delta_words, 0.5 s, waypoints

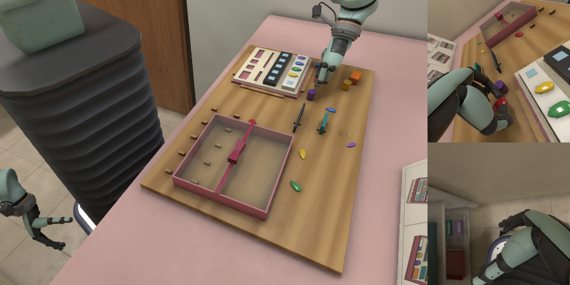R -427 704 312, 88 47 -3, -44 80 -41, 81, tips 13 -10 103, 18 89 104, 3 90 105. L 254 413 579, -17 98 9, 29 -3 96, 7, tips 15 -25 91, 16 -51 92, 5 -38 53. Base. Camera 1255, -2 74 67, 100 2 0

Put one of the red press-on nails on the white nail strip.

R right 0 tipaway 0t500500500i500500500m500500500 L left 17 down 1 away 1 cw 3 close 7t501497499i500504498m500500500 B500500500
